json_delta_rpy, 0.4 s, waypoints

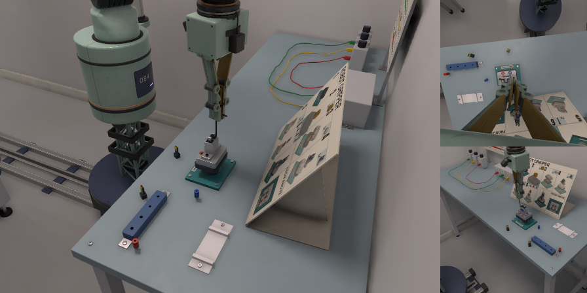R 635 -380 185, 1 0 -100, 24 97 0, 3. Camera 928 -1038 629, -31 73 -61, 91 41 2

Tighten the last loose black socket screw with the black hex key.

{"arm": {"position": {"x": 0.2, "y": 1.3, "z": -0.1}, "rotation": {"roll": 0.0, "pitch": 0.0, "yaw": 37.9}, "grip": 0.00}}
